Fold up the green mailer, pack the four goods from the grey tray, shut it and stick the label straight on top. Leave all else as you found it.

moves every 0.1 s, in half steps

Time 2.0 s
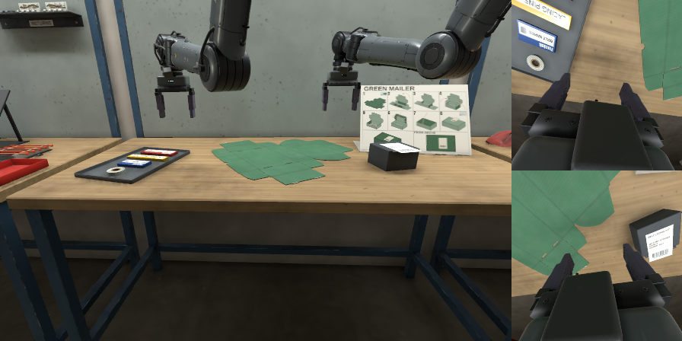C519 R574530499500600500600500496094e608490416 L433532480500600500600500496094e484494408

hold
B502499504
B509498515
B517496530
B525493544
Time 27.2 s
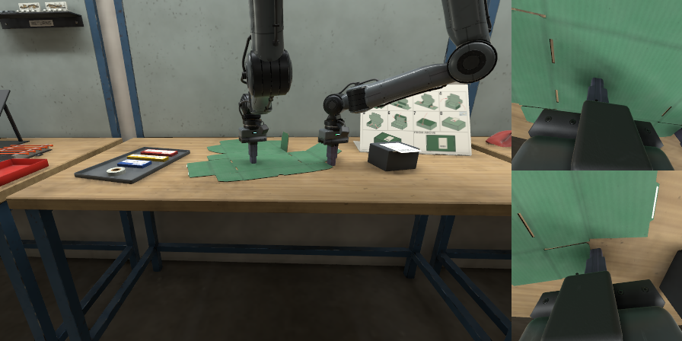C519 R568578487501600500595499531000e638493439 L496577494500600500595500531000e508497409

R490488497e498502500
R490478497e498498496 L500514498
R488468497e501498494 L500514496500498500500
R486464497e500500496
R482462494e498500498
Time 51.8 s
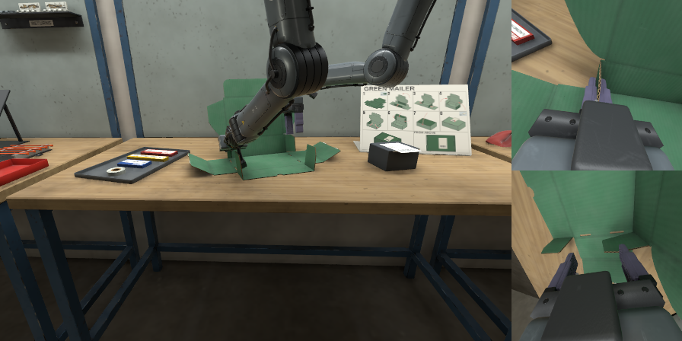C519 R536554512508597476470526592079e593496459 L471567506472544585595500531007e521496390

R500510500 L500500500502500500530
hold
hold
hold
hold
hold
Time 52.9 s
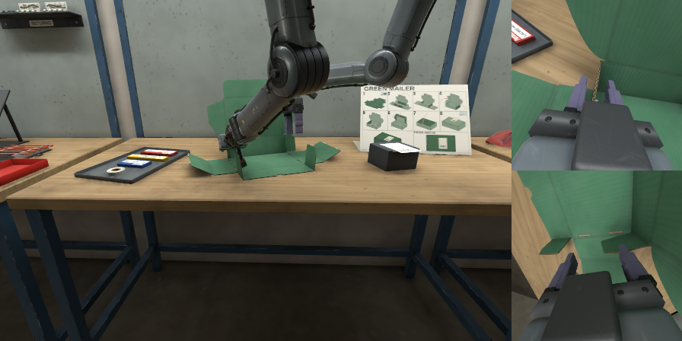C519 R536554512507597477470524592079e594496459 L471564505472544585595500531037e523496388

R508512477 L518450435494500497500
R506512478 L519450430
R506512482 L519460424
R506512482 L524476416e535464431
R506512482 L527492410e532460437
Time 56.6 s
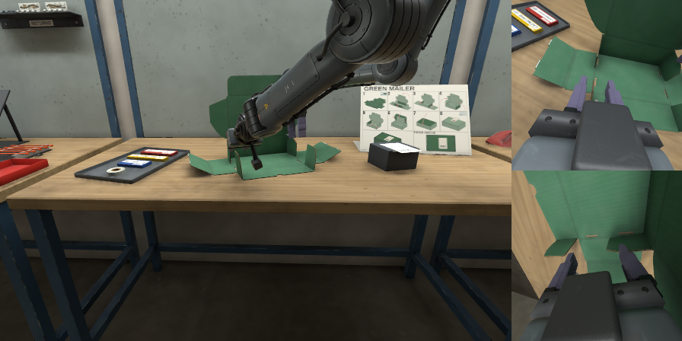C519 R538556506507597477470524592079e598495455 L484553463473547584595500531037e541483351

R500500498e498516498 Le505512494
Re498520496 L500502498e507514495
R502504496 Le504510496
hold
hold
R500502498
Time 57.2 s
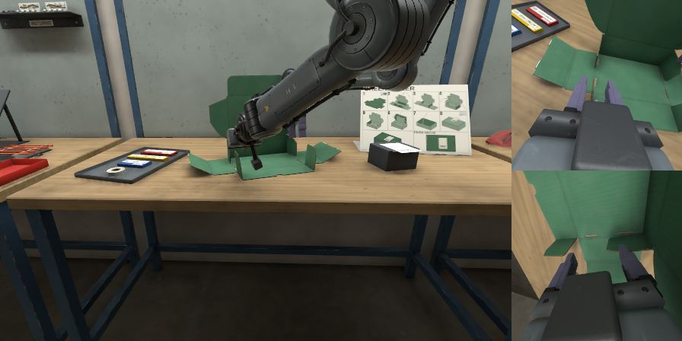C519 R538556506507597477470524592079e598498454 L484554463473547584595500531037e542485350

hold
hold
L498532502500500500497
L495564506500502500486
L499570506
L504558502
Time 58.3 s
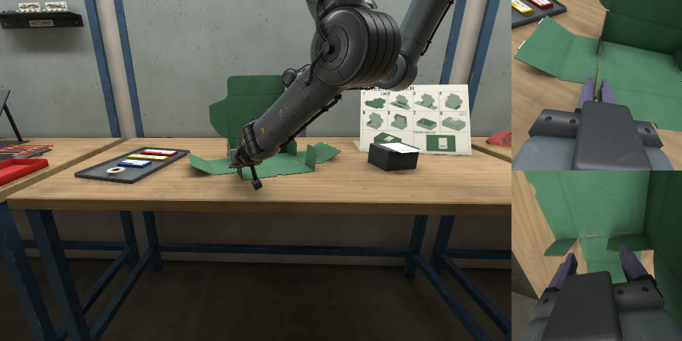C519 R538556506507597477470524592079e598498454 L484568464473547584595500530008e537490355

hold
hold
hold
L500500500e483500486
Le460500474
Le447500469
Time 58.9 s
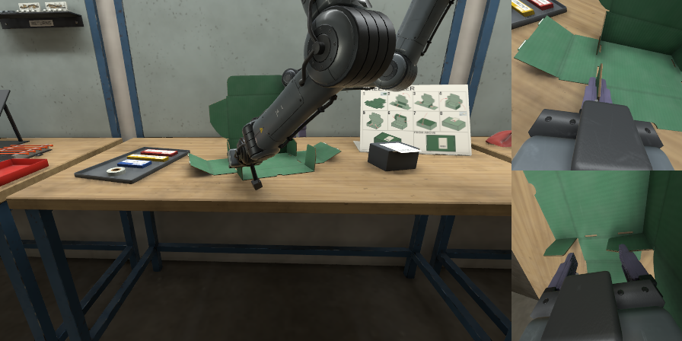C519 R538556506507597477470524592079e598498454 L484568464473547584595500530007e533490352

Le442500472
Le442498476
L500500502494500497500e449498483
L497498506480500494500e471500493
L497496510469500491500
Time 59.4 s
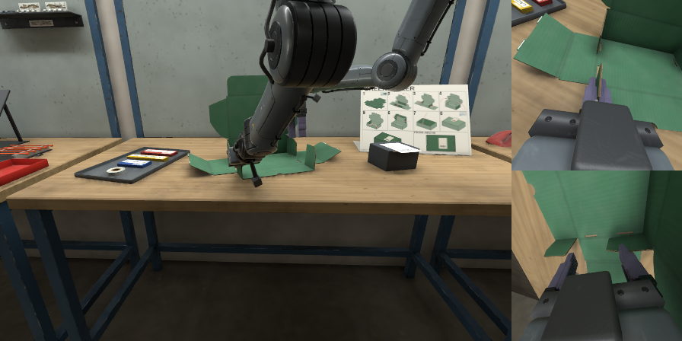C519 R538556506507597477470524592079e598498454 L484568465474553581595500530007e519490347

L497496510465500489500
L497498512465500489500
L497500512463500488500
L497500512463498488500
L497500512463498488500
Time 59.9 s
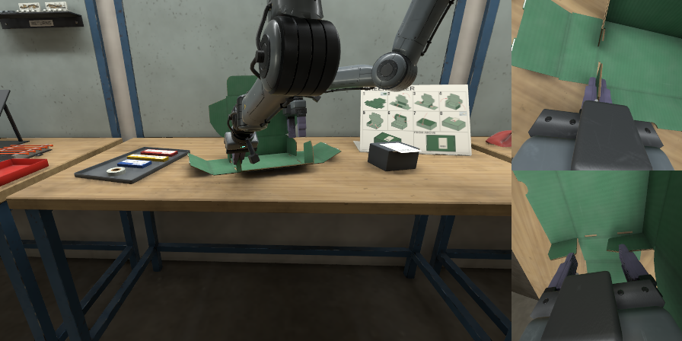C519 R538556506507597477470524592079e598498454 L483567468481579559595500530007e516493353

L497502514463500488500
L495502514463500488500
L495504514463498486500
L497506514463498486500
L497506512463500488500
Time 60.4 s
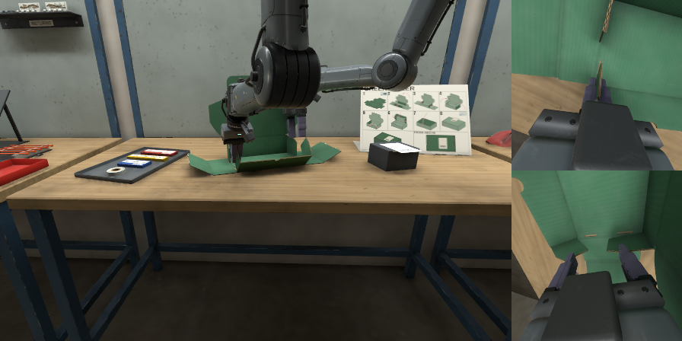C519 R538556506507597477470524592079e598498454 L482568471491595528595500530007e514500370

L497508512463500488500
L497508512463498488500
L497510512463500488500
L497510510465500489500
L497510510465500489500
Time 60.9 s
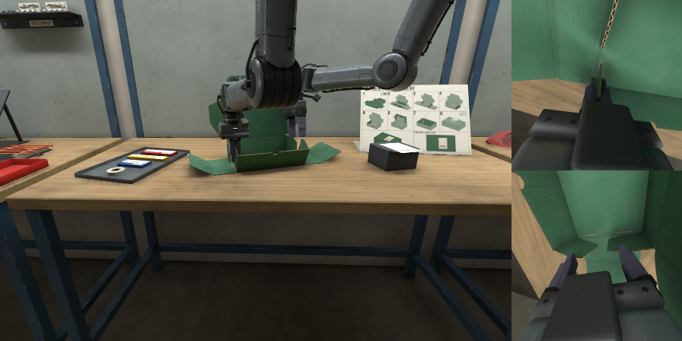C519 R538556506507597477470524592079e598498454 L481569474502600494595500530007e510502393

R500506498502500500500 L499512510465500489500
R502512498512500503500 L499512508465500489500
R502516496521500508500 L499510506471500491500
R502516496521500508500 L500506504484500494500
R502514496516500506500 L500502500496498498524
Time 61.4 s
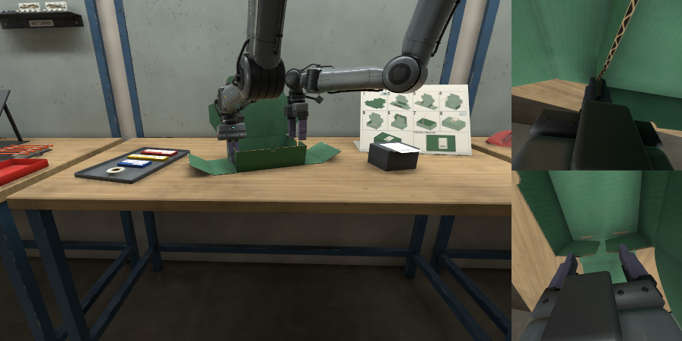C519 R538558506503600491469510595079e605500452 L480571476510594468595500530007e504499411

R502510496508500503500
L502502500500500500500
hold
R500504500
hold
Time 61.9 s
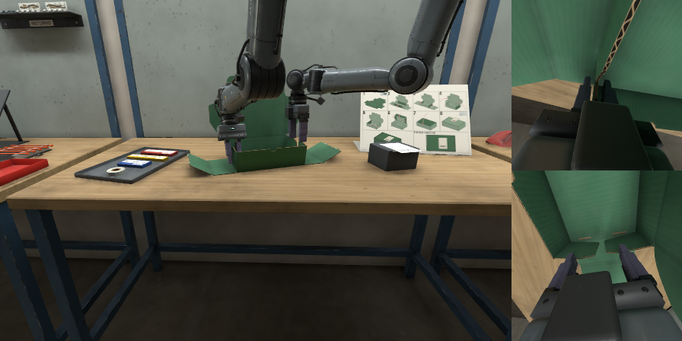C519 R538558505502600495469505595080e608501452 L480572476510594468595500530030e504499411

hold
hold
R500506500500500500494 L500488502504500502500
R500506502504500502500 L498456504518500506500
R500508504506500503488 L491432505529500509496
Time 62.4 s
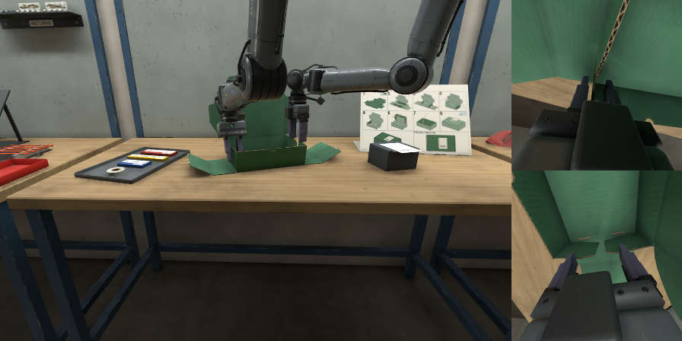C519 R538558506501600496469504595080e609501452 L480567477508596473595500531031e505500407

R500510504506500503500 L480426502531500509500
R500510504506500501482 L458436500527500509485e521506468
R500506502504500500500 L428456495520500506500
R500504502504500502494 L402472491512500505477
L393478490510500503500
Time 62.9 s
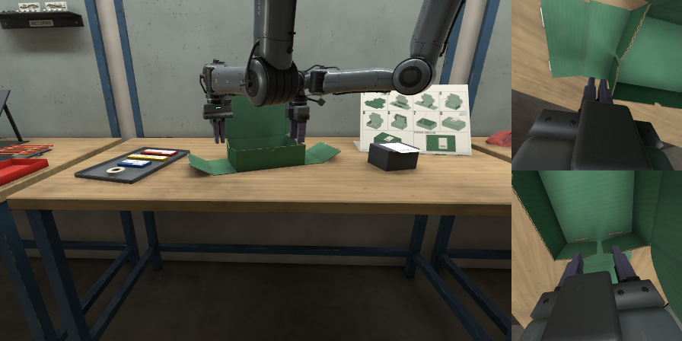C519 R538559507499600501469499595056e611501453 L465553476502600495595500531005e508501401

R500504502 L394486490508500503495
L396502492506500503500
L400522496504500502500
L416548500
L438572500
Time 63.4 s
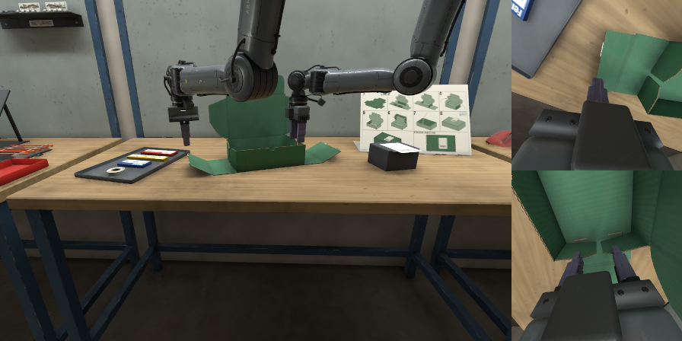C519 R538559507499600501469499595056e611501453 L438556475501600500595499531000e497499407

R500504500 L468592501
L490586499
L502548498
L502514500
hold
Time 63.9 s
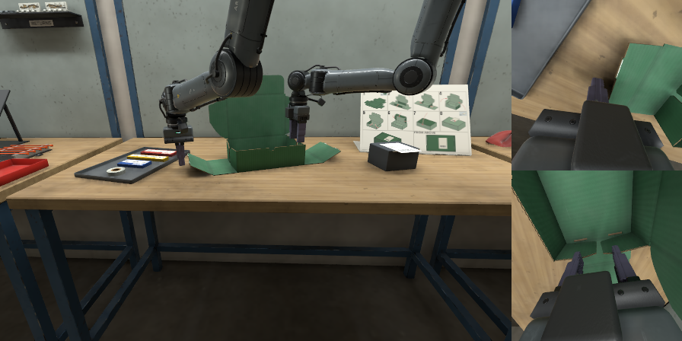C519 R538559507499600501469499595056e611501453 L433572475500600500595500531000e490498408

hold
L514502503
L527502509
L529488509
L525468508
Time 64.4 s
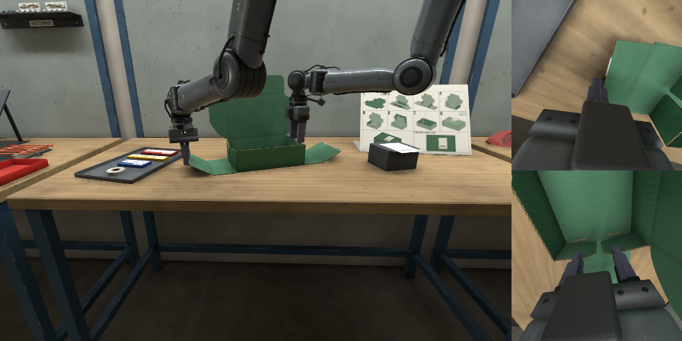C519 R538559507499600501469499595055e611501453 L438571476500600500595500531000e493498407

L531456511
L541454514
L553456515
L561460518
L566466521
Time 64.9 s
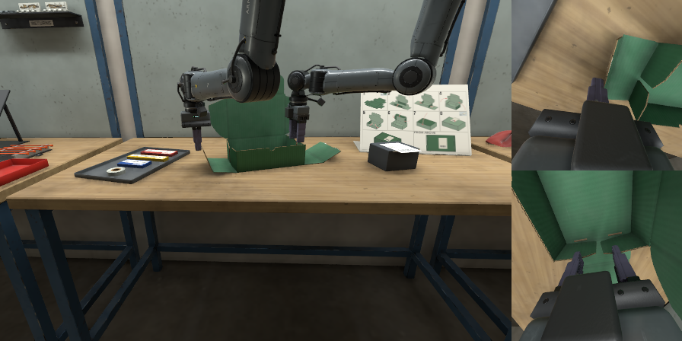C519 R538559507499600501469499595055e611501453 L450559480500600500595500530000e501500405

L568472521
L570476523
L572480523
L572484523
L568488521500500500530
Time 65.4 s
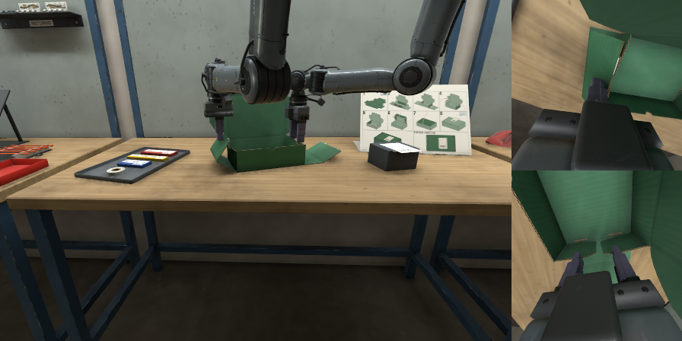C519 R538559507499600501469499595055e611501453 L469552486500600500595500531000e506501404

L543490512
L514492503500500498540
L500494500500500498540
L500498500500500500540
L500500500500500500540
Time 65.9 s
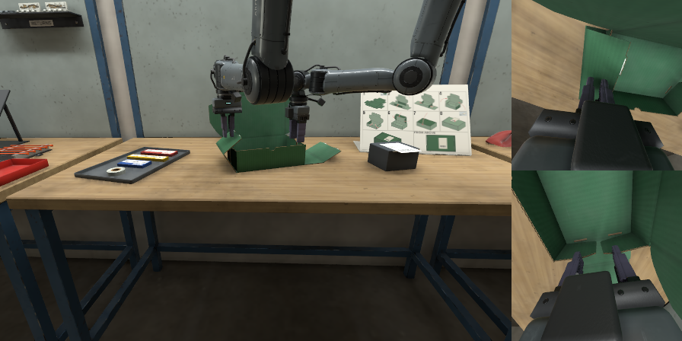C519 R538559507499600501469499595056e611501453 L474550487500600500595501531021e507501404

L500500500500500500540
hold
hold
hold
L502504500500500500534
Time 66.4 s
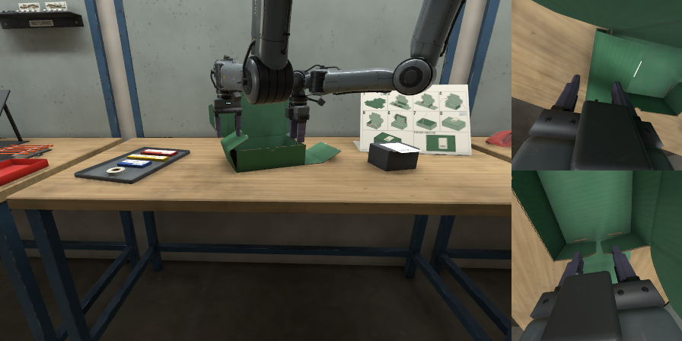C519 R538559507499600501469499595055e611501453 L474550487500600500595501531061e507501404

L508512503
L514520505
L510532503
L504542500
L500550498
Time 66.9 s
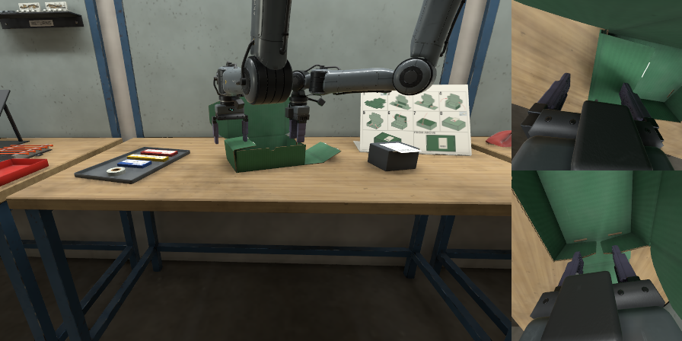C519 R538559507499600501469499595055e611501453 L476557488500600500595500531094e507501403

L498556498500500500486
L498554498
L502548498500502500466
L502540498
L498532498500500500466
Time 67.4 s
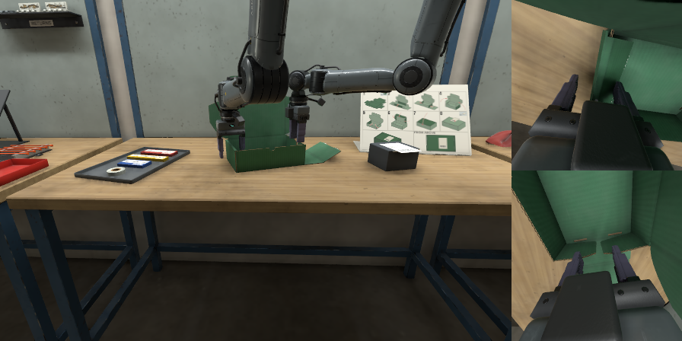C519 R538559507499600501469499595055e611501453 L476570488500600500595500530061e505501404

L498524500
L498518500500500502482
L498514498
L496514496500500502488
L496512496
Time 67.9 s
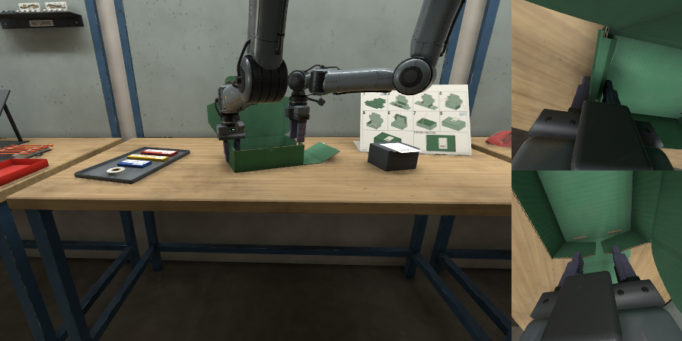C519 R538559507499600501469499595055e611501453 L476573489501600501595499530027e505501404

L496512496498500504490
L498512496497500506490
L500510496497500506490
L500510496497500506490
L502510496497500508490
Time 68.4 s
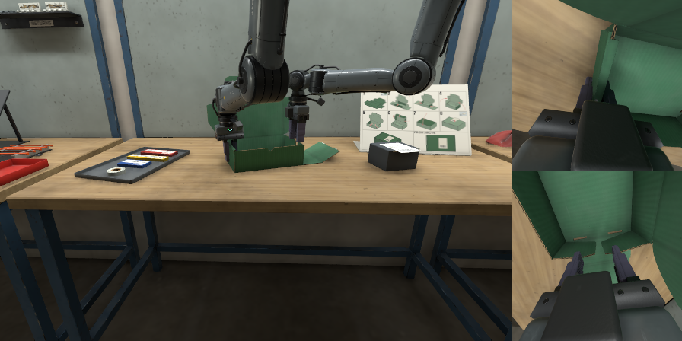C519 R537559507499600501469499595055e611501453 L476573489503600501595497530018e506501405

L502510496497500508491
L504510496497500506491
L504510496497500506492
hold
hold
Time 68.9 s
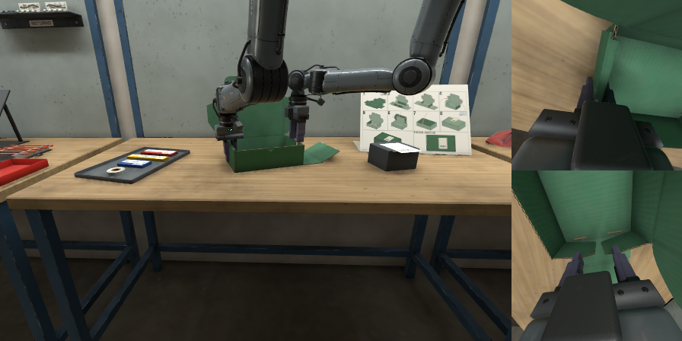C519 R537559507499600501469499595055e611501453 L475573488502600501595498530017e505501405

hold
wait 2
R510478501500508498497 L506512497
R520456504500518498493 L506514497
R525464508500526500500
R533490509500532500494
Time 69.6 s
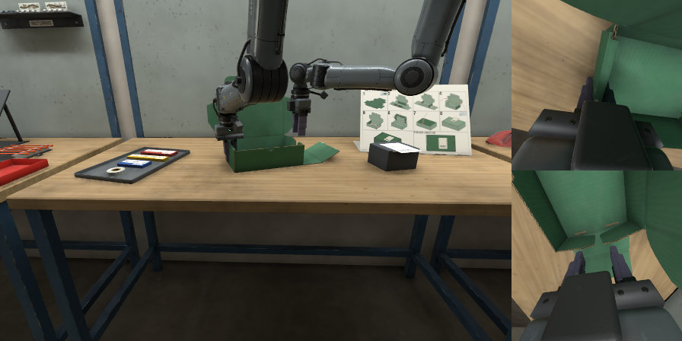C519 R541553508500600501480499598048e613501452 L475573488502600501595498530017e505501405

R535500511500536500500
R535502511500536500495
R535504509500534500500
R535504509500534500495
R535504511500536500500
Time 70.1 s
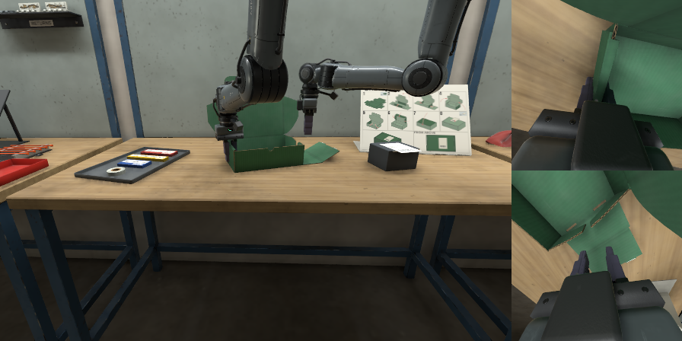C519 R550553511499600501514499599034e617502450 L475573488501600501595498530017e505501405

R535504511498536498495
R535504509498534498500
R533504509500534500495
R535504509500534500500
R535504511500534500496
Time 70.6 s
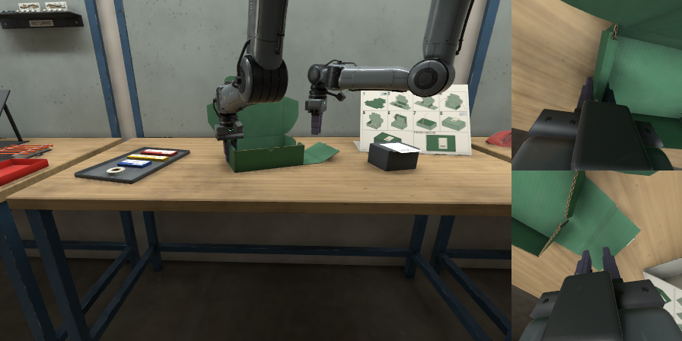C519 R558554514500600500546500589024e621502448 L475573488501600501595498530016e505501405

R535504509500536498500
R535502509500536498495
R535502511500534500500
R535504509500534500495
R535504509500536500500
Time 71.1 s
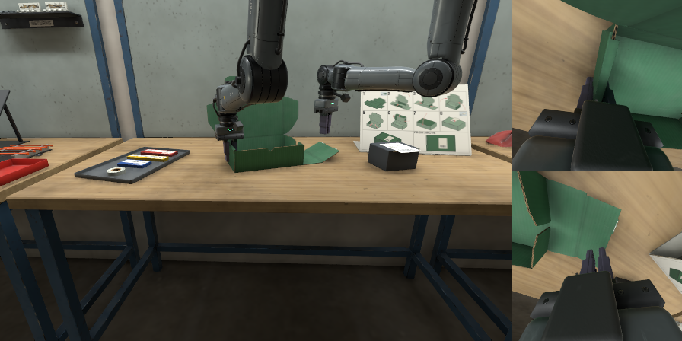C519 R567555517500600500573500568010e624502447 L475573488501600501595499530016e505501404

R535504509500536500500
R535506509498534500500
R535510511498534498490
R535522509500534498500
R533540509500532500500
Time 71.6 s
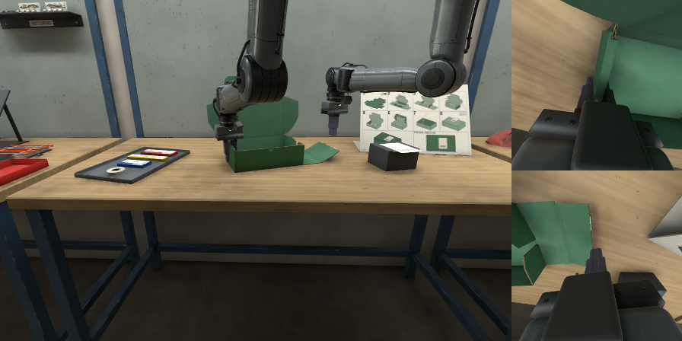C519 R576558520500600500592500540000e625502445 L475573488501600501595499530016e505501404

R522570504500522500500
R510586503
R504560498
R504520498500500500500
hold
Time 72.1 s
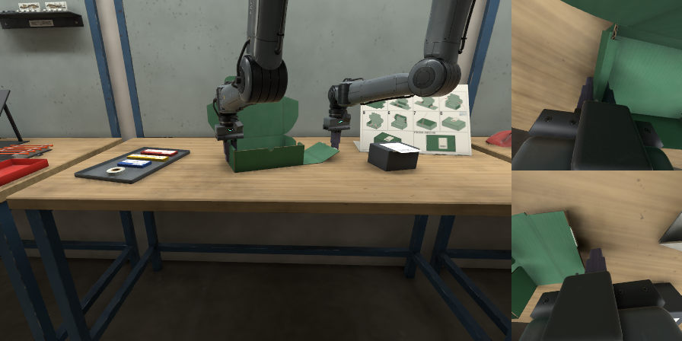C519 R579573521500600499595500530000e619502443 L475573488501600501595499530016e505501404

hold
hold
hold
R504500500
R506500501
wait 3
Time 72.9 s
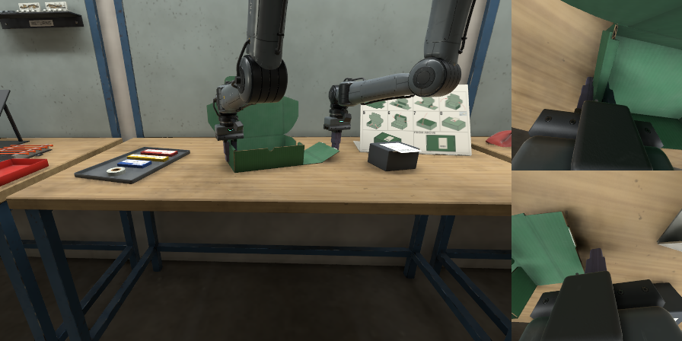C519 R580573521500600499595500530000e619502442 L475573488501600501595499530016e505501404

R496508498
R486516497
R480516496502500500500
R482508496
R484490494
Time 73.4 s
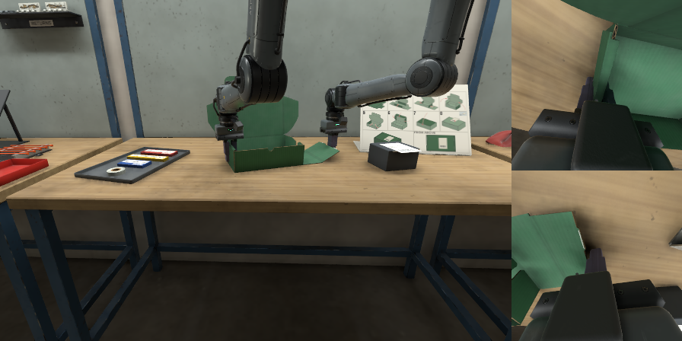C519 R575576520500600500595500531000e617502443 L475573488501600501595499530016e504501404

R484470494
R480458494
R475456492
R467456489
R457456486
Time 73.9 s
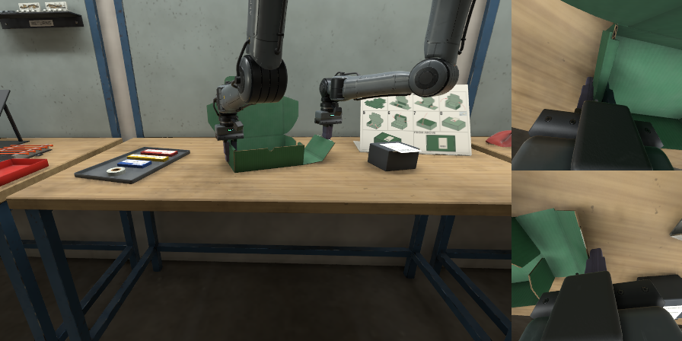C519 R568565518500600500595500530000e621502446 L475573488501600501595499530016e504501404

R451460483
R446464481
R442470480
R440474480
R438478480
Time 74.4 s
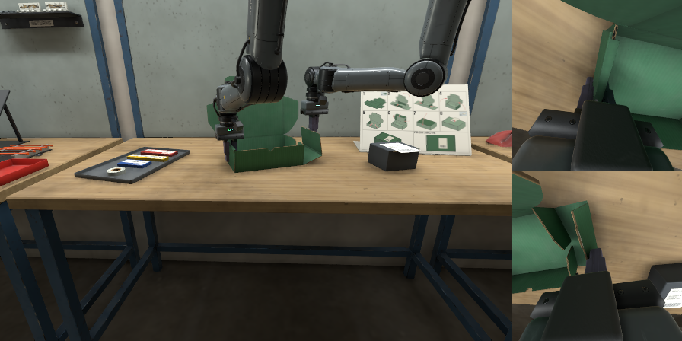C519 R553555513500600500595500530000e619502454 L475573488501600501595499530016e504501404

R436480480
R434484479500500500500
R440488480500500500530
R465490487
R490492495500500500540
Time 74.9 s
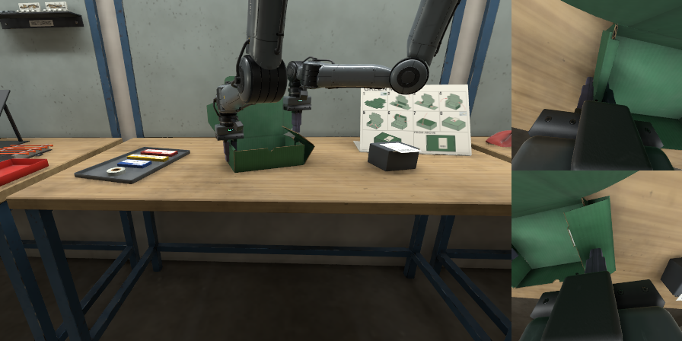C519 R537551508501600500595500530000e611500459 L475573488501600501595499530016e504501404

R502496500500500500540
R502500500500500502540
R502500500500500502540
R504502498500500500529
hold
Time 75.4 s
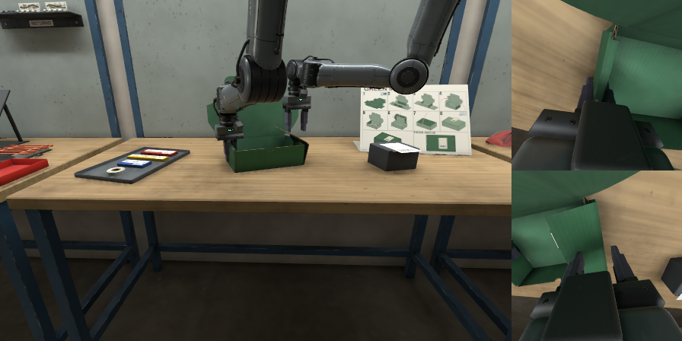C519 R537550508500600500595500530059e611500459 L475573488501600501595499530016e504501404

hold
hold
R502502498500500500534
R496510498
R488522495
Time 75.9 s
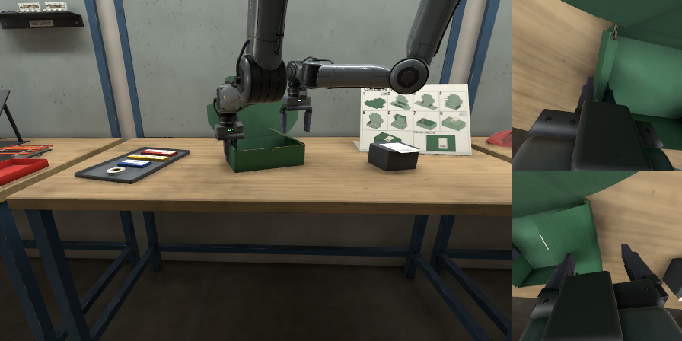C519 R536552508500600500595500530093e610500459 L475573488501600501595499530016e504501404

R492532495
R498542498
R504552498
R504556498500500498486
R504552498
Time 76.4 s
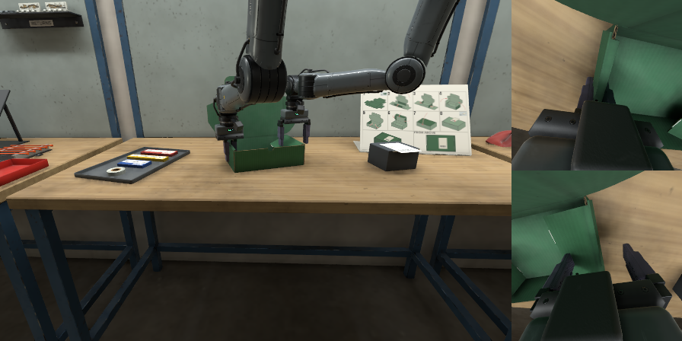C519 R535564507500600500595500530093e606500455 L475573488501600501595499530016e504501404

R504548498500498500467
R504542498
R504534498500500498460
R504524500500500498465
R506518501500500498467
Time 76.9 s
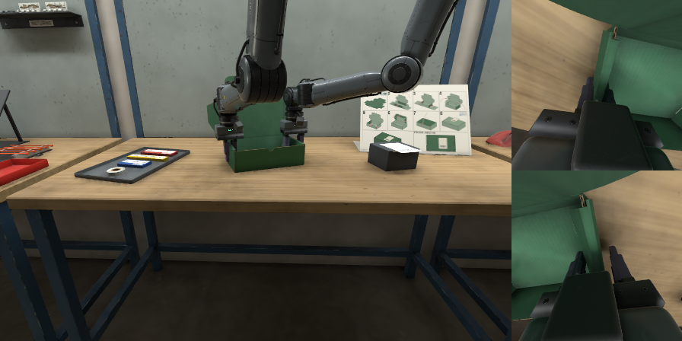C519 R535573507500600500595500531039e603500452 L475573488500600501595499530016e504501404

R506514501
R506510501
R510510501500500498490 L506514497
R510508501
R508508501
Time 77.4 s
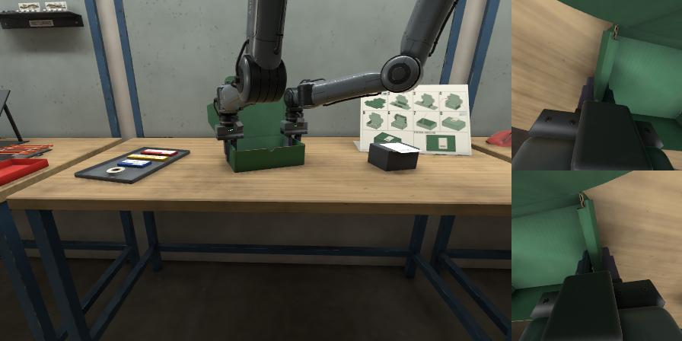C519 R534574507499600500595501531022e602500452 L475573488500600501595500531015e504501404

hold
R506508501500500496490
R506506501500500496490
R504506496500500496491 L508514497498500500490
R502506496500500496491
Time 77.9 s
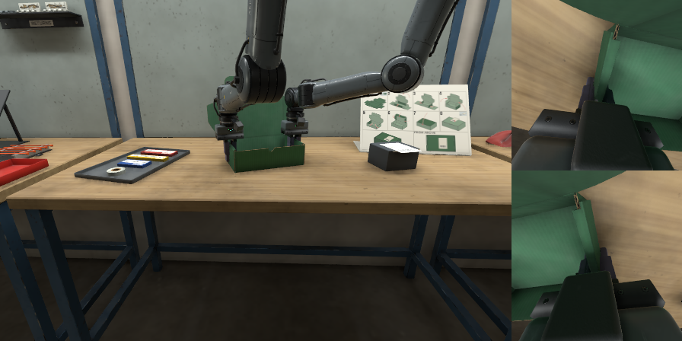C519 R535574508499600499595501530015e602500451 L475573488500600500595500531014e504501404

R502506496500500496492
R504506498500500496493 L506514497
R506506499500500498493 L504514496
L504514496
R506506499 L502514496
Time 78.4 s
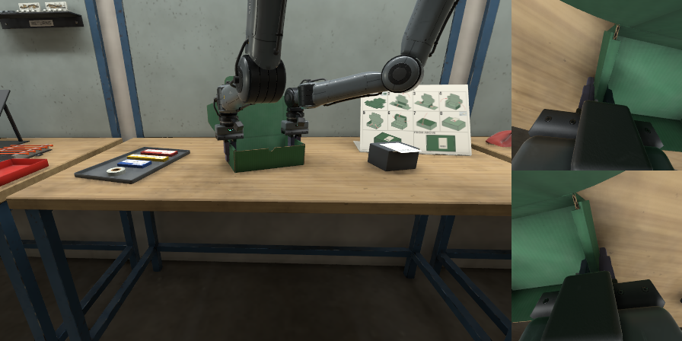C519 R536574508500600500595500531013e603500452 L475573488500600500595500531013e504501404

R504506498500500500494
R504506498500500500494
R504506498500500500494
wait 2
R504506496500500500508 L502514496500500500508
R504506498502500500500
R502508502514500503500 L500516500512500503500
R501510506525500506500e526506482 L500516504525500508500
R501510508531500509500 L497518508535500511500
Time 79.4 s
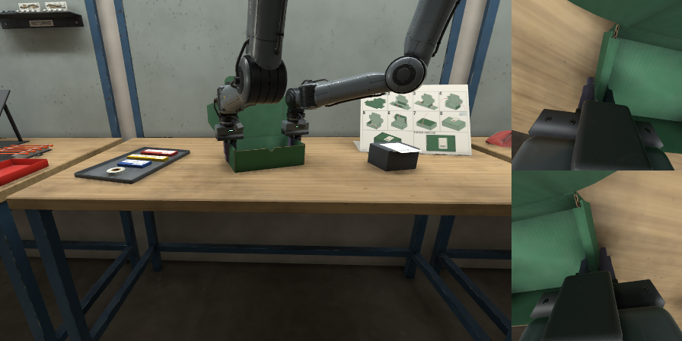C519 R535574509497600509595500531013e605501451 L474573489497600508595500531014e504501401

R499510506533500509500 L499516506535500511508
R501508506533500509500 L500512504533500511500
R502508504531500509500 L500510502531502509500
R502512500525500508508 L500512500525500508500
R502516498520500506508 L500512500520500506500
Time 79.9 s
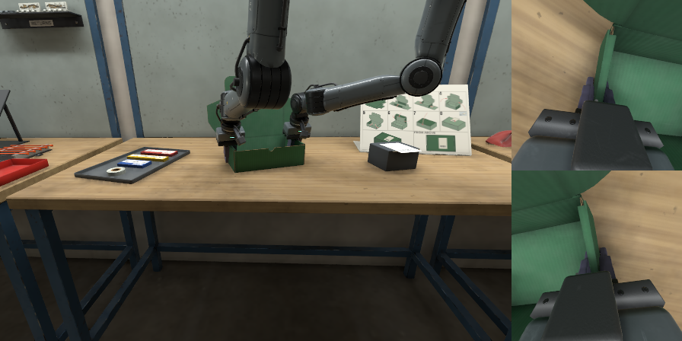C519 R534574512489593535595500530014e613502448 L473574493489593535595500531014e505502388

R502520498518500506500 L502514498518500506500
R504520498518500506500 L500516498516500506500
R505520494 L503520494
R505524492506500501516 L503522492506500503516
hold
